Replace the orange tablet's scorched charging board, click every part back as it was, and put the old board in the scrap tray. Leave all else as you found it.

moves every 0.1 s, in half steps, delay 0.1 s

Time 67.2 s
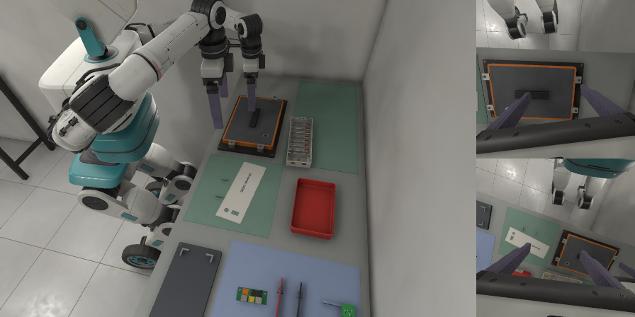C549 R480631410500600500507500600128e436576350 L502665469500600500507500600128e464612532

hold
B500500498
B500500492
B500500483
B500500474
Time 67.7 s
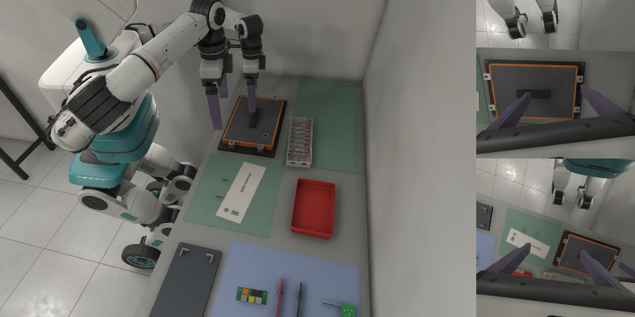C549 R479631408500600500508500600128e435576349 L503665467500600500509500600128e465612531

R499500498 L499500498 B500500466
B500500459
B500500452
L499500498 B500500446
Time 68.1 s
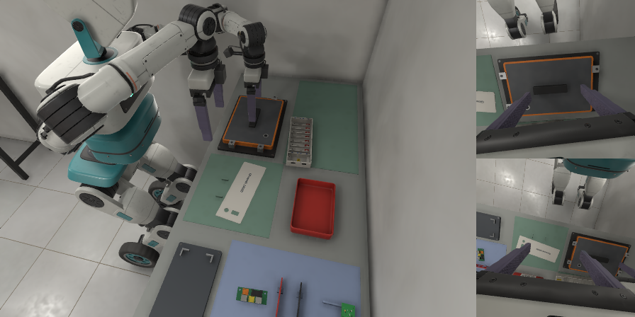C549 R474631396500600500520500598128e425576344 L504665452500600500520500598128e473612521

R499500498 B500500440
B499500434
B499500429
B500500426
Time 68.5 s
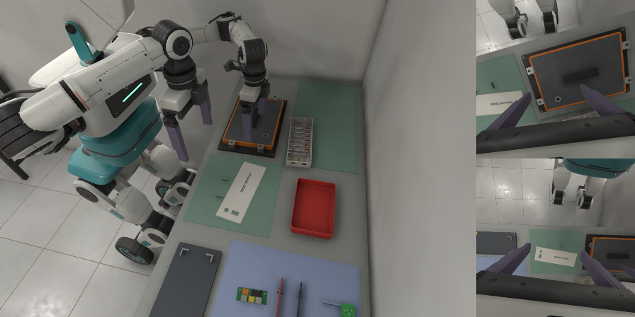C549 R462631378500600500538500592128e405576336 L503665427500600500538500592128e485612502

B500500423
B500500421
L499500498 B500500420
B500500420
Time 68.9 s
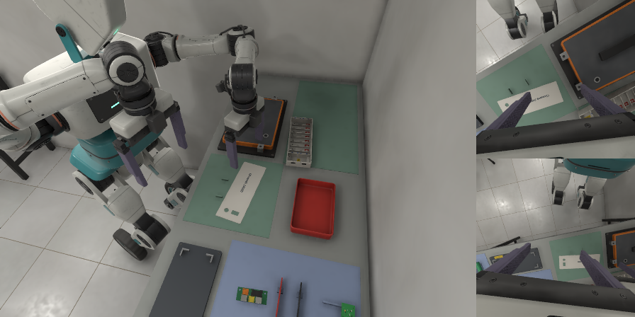C549 R444631359500600500559500581128e378576332 L495665397500600501559500581128e495612474

L500500500 B500500421
B499500422
B499500424
B500500428
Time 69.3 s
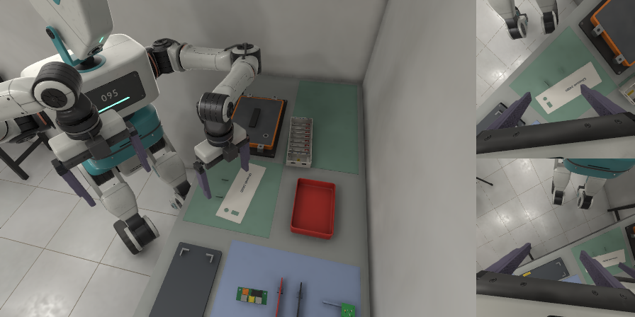C549 R420631345500600500577500564128e350576335 L479665369500600501577499564128e499612444

B500500432
B500500436
B500500442
B500500449
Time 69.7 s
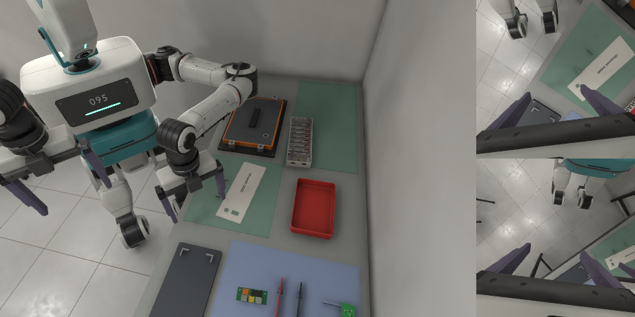C549 R399631338500600500589500546128e327576343 L461665350500600501589499546128e495612418

B500500456
L502500501 B500500462
B500500470
R502500501 B500500478
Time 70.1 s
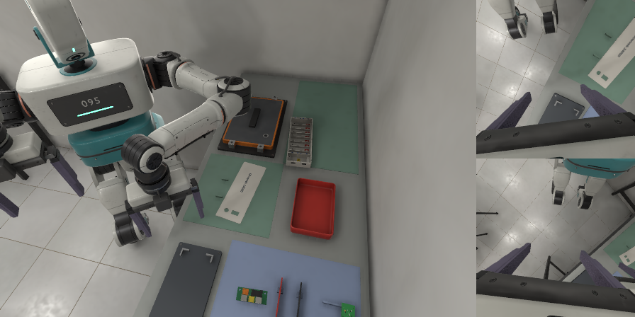C549 R384631336500600500594500534128e313576351 L448665339501600500594499534128e490612401

B500500487
L502500501
B509500499
B523500499
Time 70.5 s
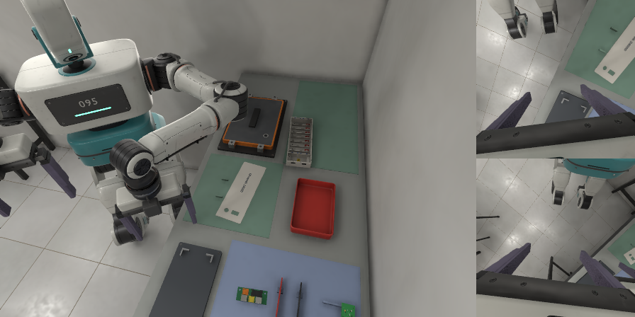C549 R381631336500600500595500531128e309576354 L445665337501600500595499531128e488612396

B538500498
B549500498
B553500498
B549500498
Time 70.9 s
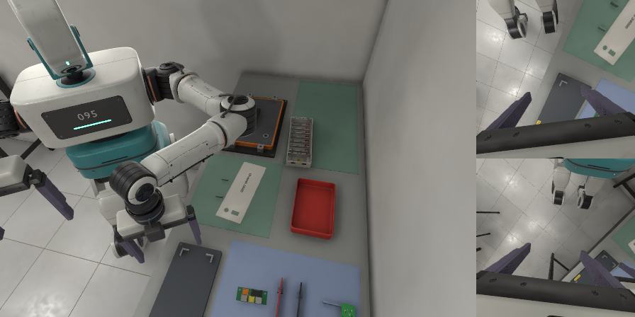C549 R386631319500600500595500531128e313576340 L450665320500600500595500531128e493612381

B540500498
B526500498
B510500500
B501500505
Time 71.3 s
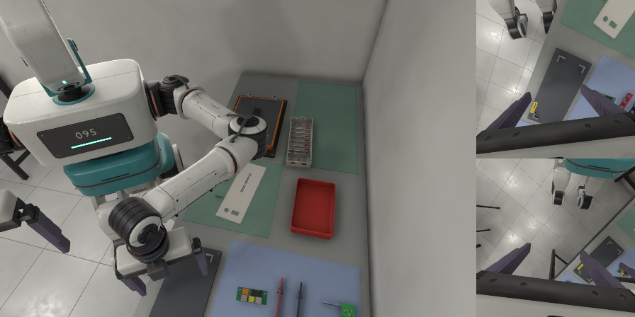C549 R390631303500600500595500530128e319576323 L454666304500600501595500530128e498612363

B500500513
B503500523
R503502497 B506500533
B508500542
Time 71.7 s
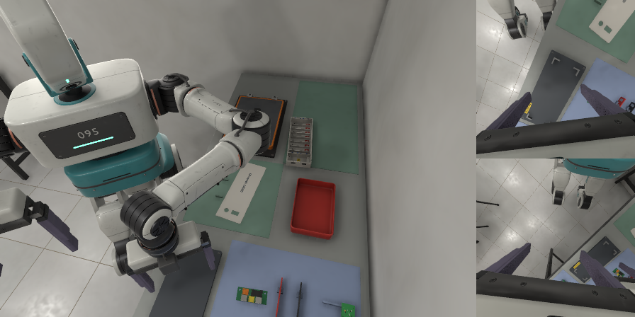C549 R396631304500600500594500535128e322576320 L460665307500600500594500535128e500612367

L502500501 B509500550
B510501557
B510501563
R502500501 B511501568
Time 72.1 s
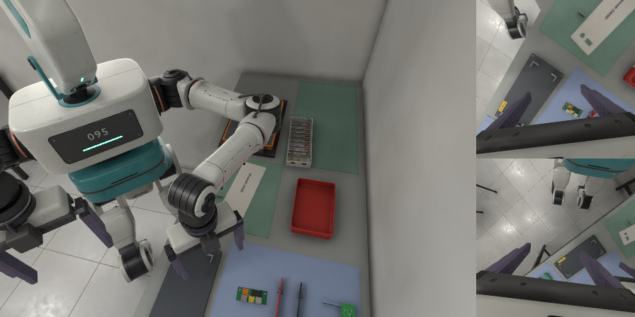C549 R416631303500600500587500550128e339576308 L478665317500600500587500550128e508612382

B512500573
B513501576
B513501578
L501500502 B513501578
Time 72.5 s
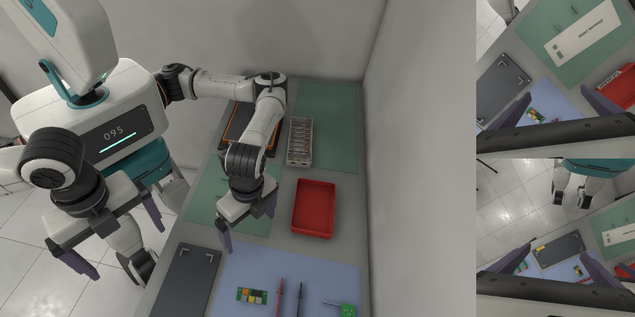C549 R443631308500600500573500568128e366576296 L500665336500600500573500568128e514612405

B513501578
B513501577
B512501574
B511501569
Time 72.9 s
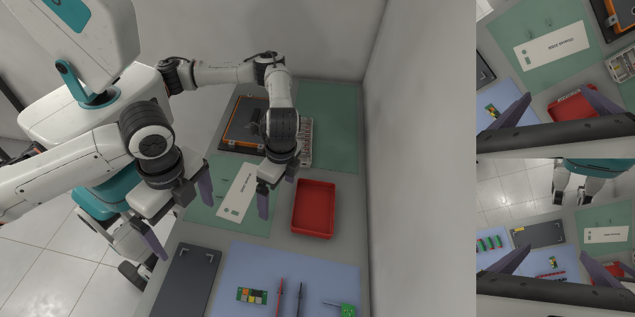C549 R469631320500600500555500584128e398576289 L518665360500600500555500584128e515613431

B510501564
B509500558
B509500551
L499500498 B508500543
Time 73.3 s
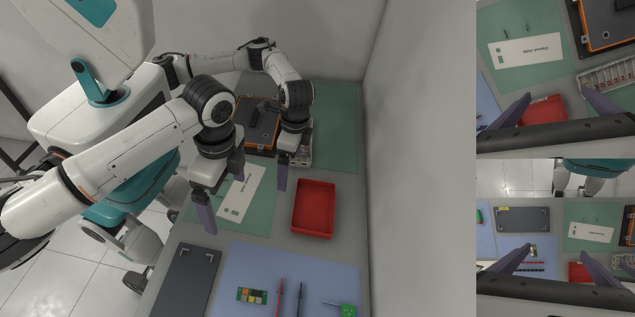C549 R487631333500600500537500593128e424576290 L527665383500600500538500593128e511613452

R499500498 B506500535
B504500526
B502500516
R499500498 L499500498 B501500507
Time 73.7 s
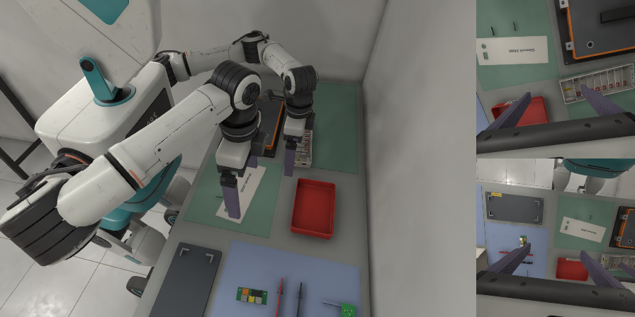C549 R495631341500600500528500596128e439576292 L530665394500600500528500596128e507613463

hold
L499500498
hold
hold
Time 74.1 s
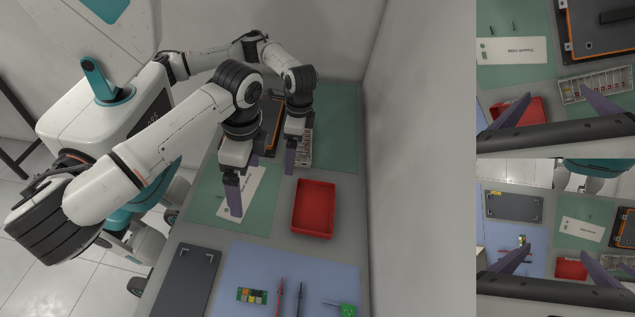C549 R496631341500600500528500596128e440576292 L530665395500600500528500596128e506613464

R511506487499500496500 L499500504500484500460
R521512471498500494500 L496500509500468500460
R534520453498498494500 L490500517500462500460
R545524437498498492500 L486500525500462500500
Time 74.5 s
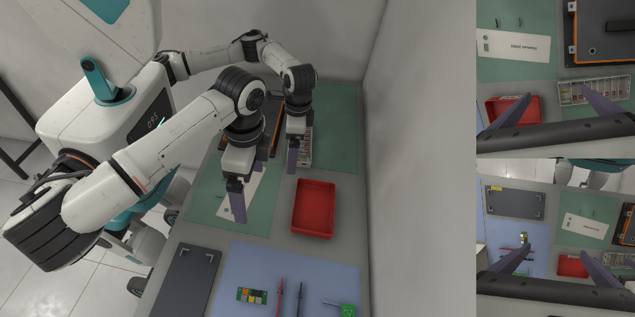C549 R499633337503600499527500596128e440577291 L530665396500600500512500599128e506613465

R549528432498500492500 L483498534500462500460
R549530432498500492500 L479498543500464500460
R550532434498500492500e500520485 L476498555501464502460
R550534434498500492500e501518487 L472498562501462502460
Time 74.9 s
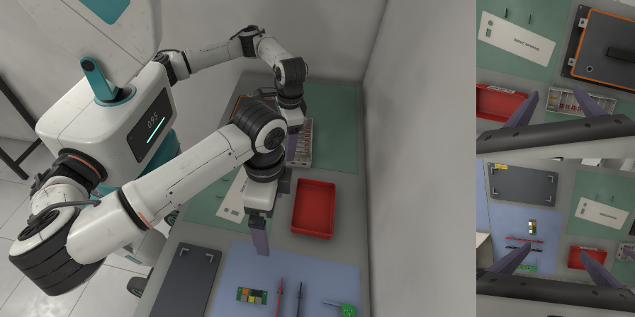C549 R510639322508600498527500596128e441583286 L526665405501600500483500599088e504613473

R548534434498500492500 L467498566500462500460
R549536436498500492500 L465500568500464500480
R549538436496498493500 L466498570499464502500
R549538436496498493500 L466498570499462502500
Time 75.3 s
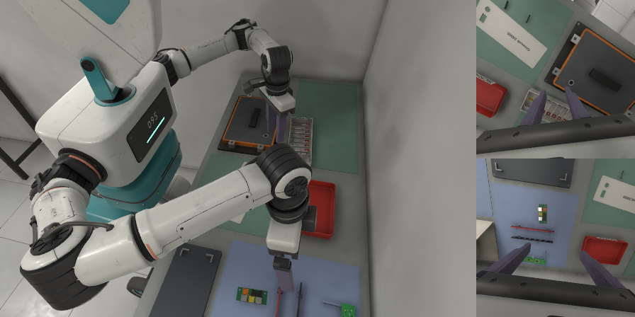C549 R521647308513599497526499596128e442588284 L518665419501600500456500590046e499614488

R549540438497500490500 L466498570501462502500
R549542438497500490500 L468498569502462501500
R548544441498500492500 L467498567502464501500
R548546443498500492500 L470500563501464502500
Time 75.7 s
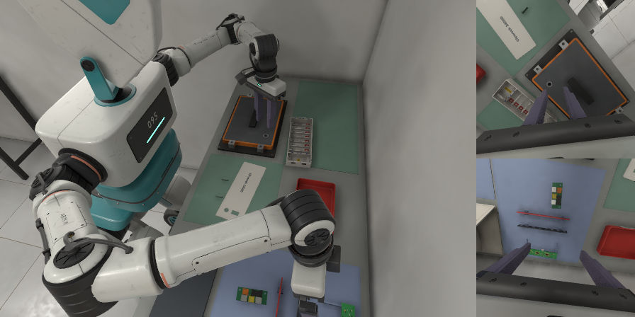C549 R531656294518598495525500597128e445595283 L511664435501600500431500573040e489615503

R546548443497500490500 L474500555501462502500
R545548446497500490500 L476498548501462502500
R536540457496500493500 L482498538500464500500
R523528473496498493500 L485500529500464500500
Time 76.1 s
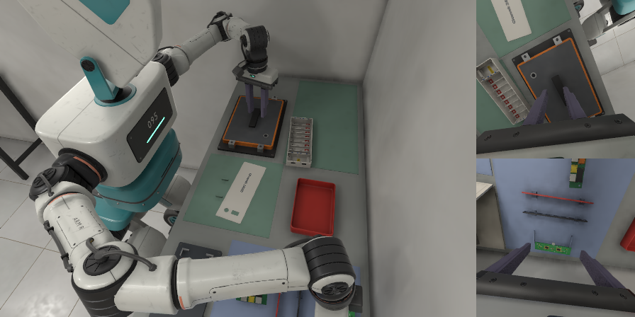C549 R541667281524597494525500597128e450602283 L505664447500600500413500550040e479616513

R513512486 L491500519501462502500
R503504495 L495500512501464502500
L497500505500480500500
L499500502500494500500
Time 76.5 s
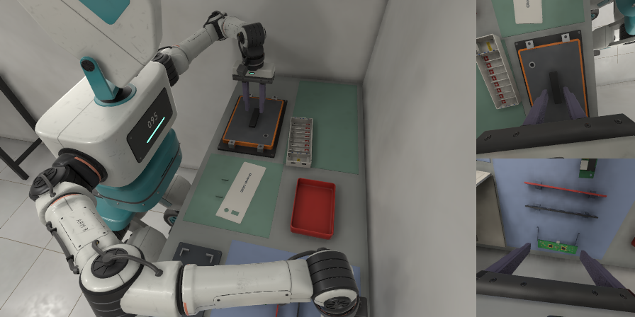C549 R544670279526596493524500597128e451605284 L504664451500600499403500526040e474617517

hold
hold
R515514500506502498500
R529530500510502497500
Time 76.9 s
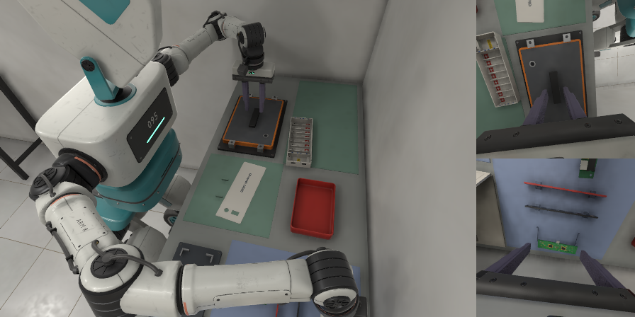C549 R544670279527596493525500597128e451605283 L503664451500600499403500525040e474617517

R525536499508500498500
R514530498
R506524498
R502518499
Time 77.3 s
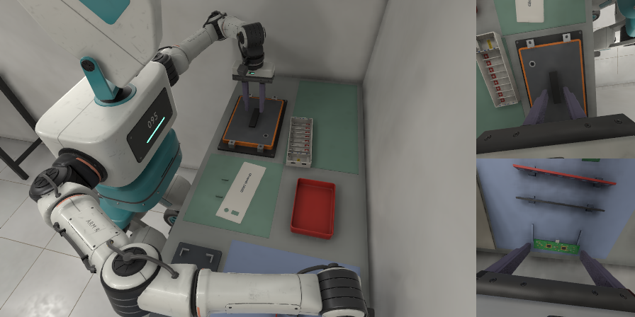C549 R548677278528596498525495597128e455610286 L503664451500600500403500525040e474617517

R500510500
hold
hold
hold
R500502500502500499460
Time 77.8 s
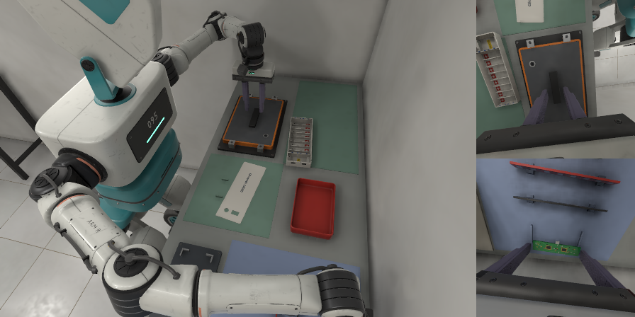C549 R548678279528596497525495597128e455611286 L503664451500600499403500525040e474617517

R500502500502500499460
R500502500500500500460
hold
R500502500500500500490
R500502500500500500490
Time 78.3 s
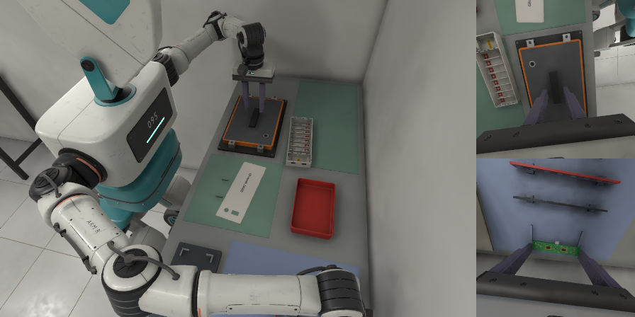C549 R548678279528596497525495597118e455611286 L503664451500600499403500525040e474617517

R500502500500500500490
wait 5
R500494500
R501484502
R496470507e498476501
R488462518
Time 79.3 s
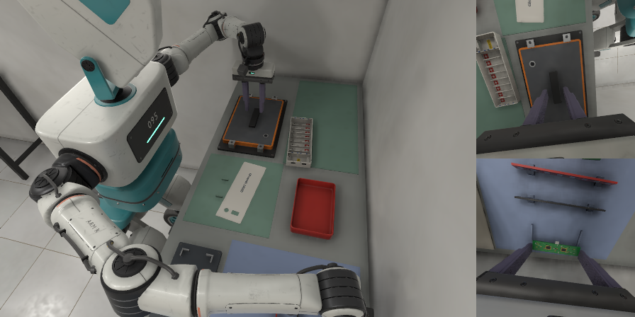C549 R548676279528596498525495597118e455611286 L504664451500600500403500525040e474617517

R475456543498500501500
R460456565
R454462580
R453474584501500502500
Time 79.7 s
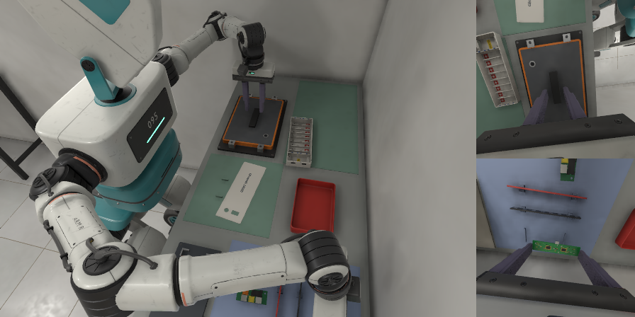C549 R542667290529596496525496597118e449602283 L503664451500600499403500525040e474617517

R454482586
R454486588
R454492588501500502500
R455496590
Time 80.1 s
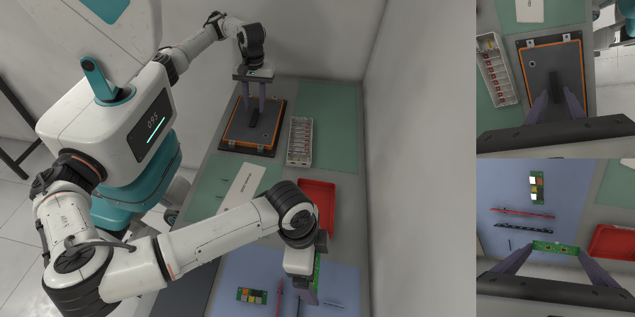C549 R532663309528596496525497597118e444596281 L503664451500600499403500525040e474617517

R455500590499498502500e505474517
R457502589e508472523
R457508591
R457512591
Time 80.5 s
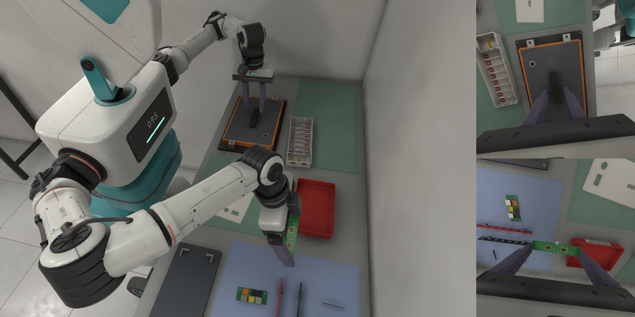C549 R522663329528596495525498597118e445590285 L503664451500600500403500525040e474617517

R461516590500500500500
R463522589
R467532588501500502500
R473538582499500502500e536496554
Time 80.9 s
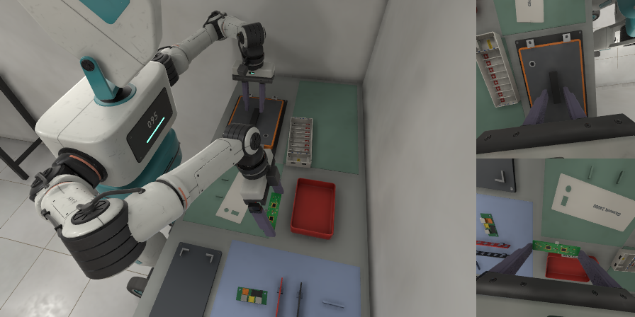C549 R513667349528596494525499597118e450588292 L503664451500600500403500525040e474617517

R482538561e530500548 Le500494500
R491534540
R497530519
R500526506
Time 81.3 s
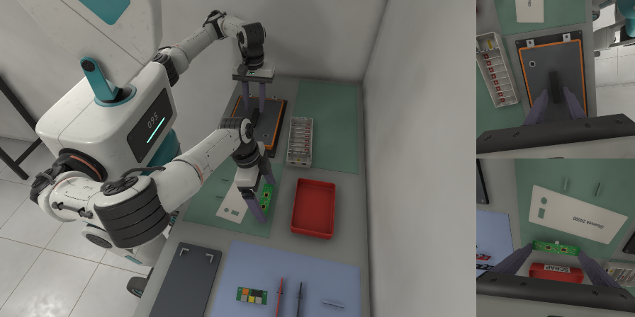C549 R510675361527596493525500597118e457588302 L503664451500600500403500525040e474616517

R500520500
R499516498
hold
hold
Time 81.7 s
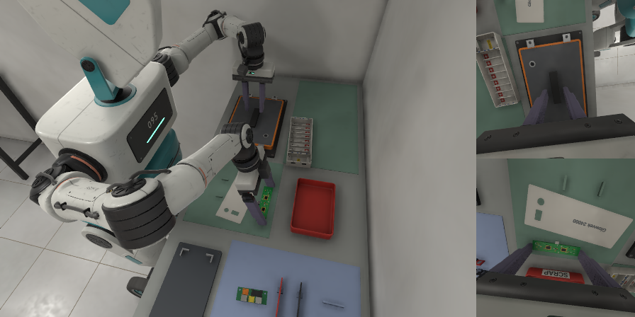C549 R510679361527596493525500597118e459590303 L503664451500600499403500525040e474616517

R500504500500500500510
hold
hold
hold
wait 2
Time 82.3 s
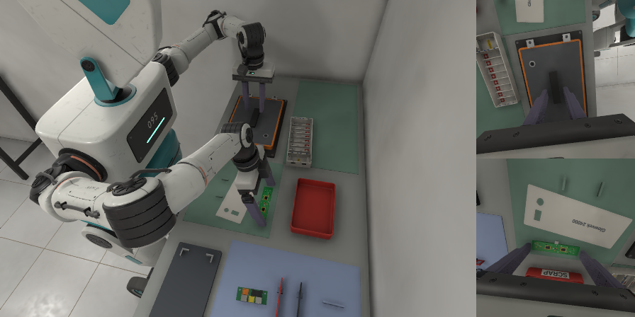C549 R510679362527596493525500597128e459590303 L503664451500600499403500525040e474616517

R501500498 L500504500
R501482498 L502524499
R498462494 L501542498
R485450485501500504500 L499540498502500499500
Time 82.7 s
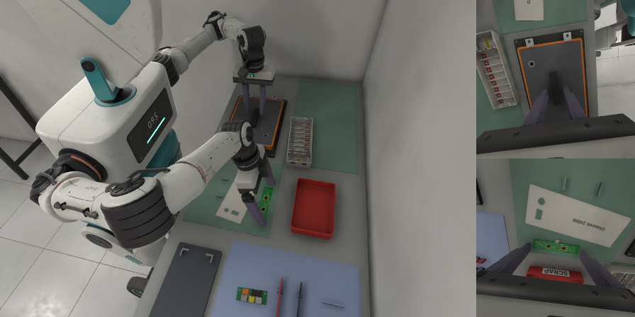C549 R510676361527596493525500597128e459589303 L504668451500600500403500525040e473617517

R473450470502500508500 L500528500
R456458448503500510500 L500520500
R441468431503500512500e442490433 L500516500
R433482425503500512500e435496431 L500510500
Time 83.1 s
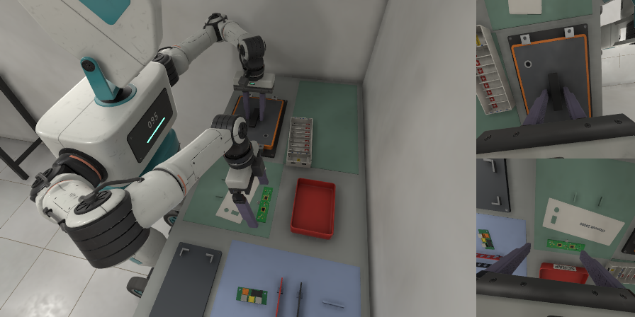C549 R502667353521598495525500597128e451586295 L504674451500600500403500525040e473619518

R433492423501500510500e433506434
R435496425501500512500e432516436
R435494425501500512500e427520440
R435486423501500512500e422520445
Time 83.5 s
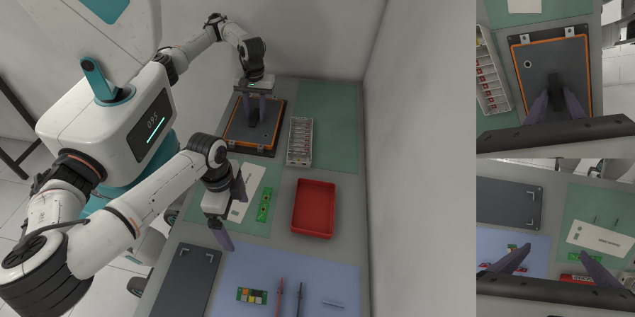C549 R487664336514599497525499597128e436587280 L504674451500600500403500525040e473619518

R435478423501500512500e419522450
R435474425501500512500e417526455
R436476427501500512500e422528466
R448480442501500512500
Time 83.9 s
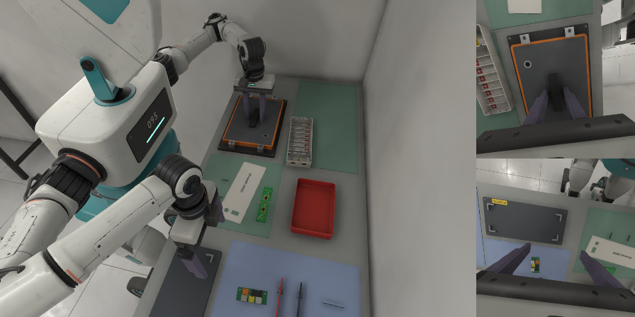C549 R473659319506600500525499597128e417593268 L504674451500600500403500525040e473619518

R466486460501500510500
R484492480
hold
hold
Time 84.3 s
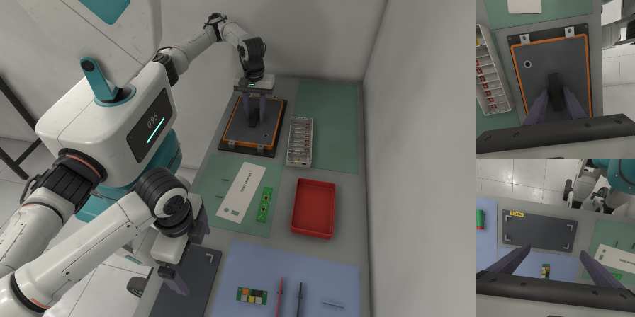C549 R466657312501600501525499597128e408597264 L504674451500600500403500525040e473619518

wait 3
L500502500
L500502500500500500460
R500500500
hold
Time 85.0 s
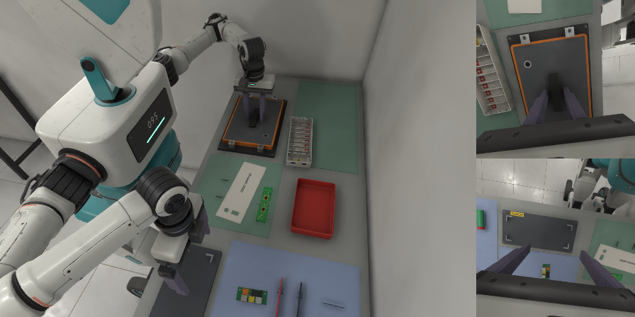C549 R466657312501600500525500597128e408597265 L504674451500600500403500525040e473619518

hold
hold
hold
L502500499
L500494500
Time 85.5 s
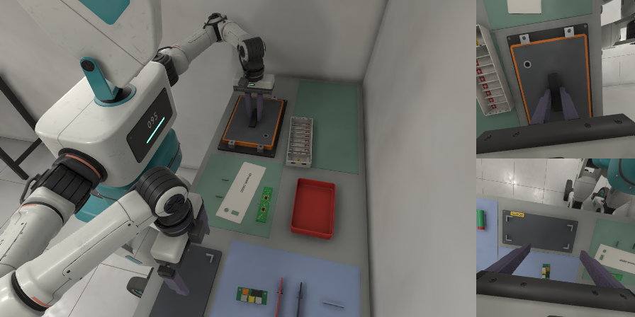C549 R466657312501600500525500597128e408597264 L504674451500600500403500525023e473619518

L500484500
L500474500
L504462501
L517468508
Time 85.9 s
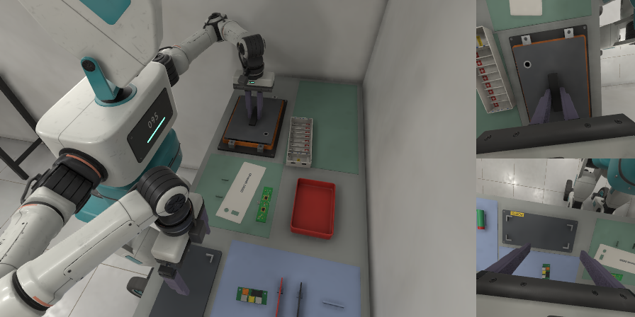C549 R466657312501600500525500597128e408597265 L504671451501600500403501525023e473619518

L534478517
L556482528
L575490537
L582496541
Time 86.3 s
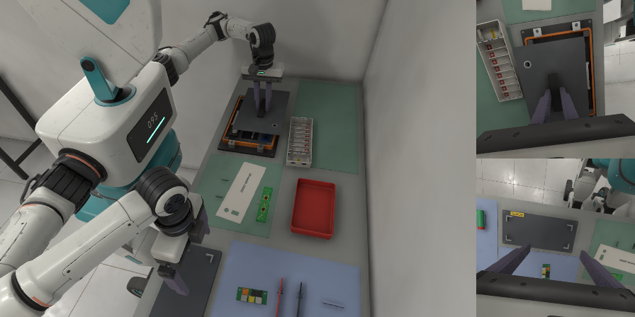C549 R466657312501600500525500597128e408597265 L513666455500600500403500525023e474618517

L582496541
L582498541
L582500541e518490484
L582500541e525488478
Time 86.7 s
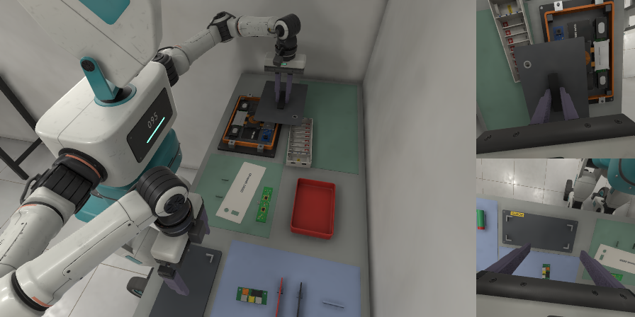C549 R466657312501600500525500597128e408597265 L534666465499600500403499525023e479617513

L584500541
L584506541
L584512541
L584526541
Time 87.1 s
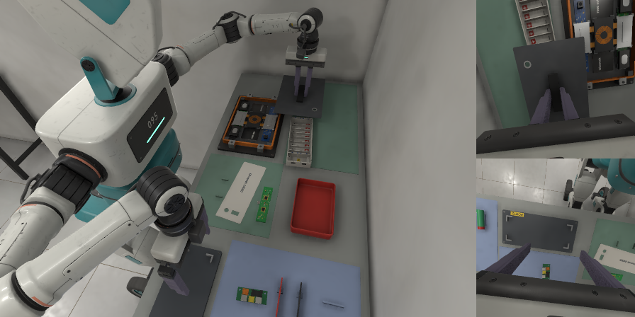C549 R466657312501600500525500597128e408597265 L550666473499600500403499525023e485616508

L580538540
L565546531
L546544522
L524536512
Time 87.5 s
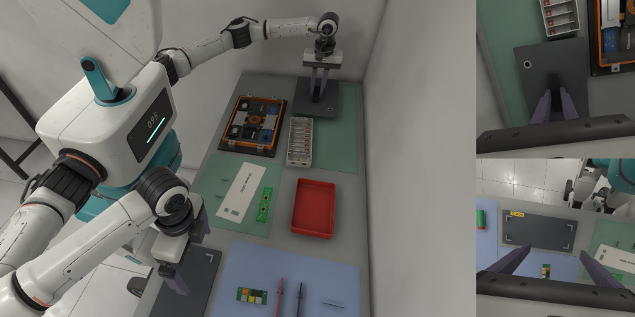C549 R466657312501600500525500597128e408597265 L565674481499600500403499525023e493617499

L507526504
L500518500
L500514500
hold
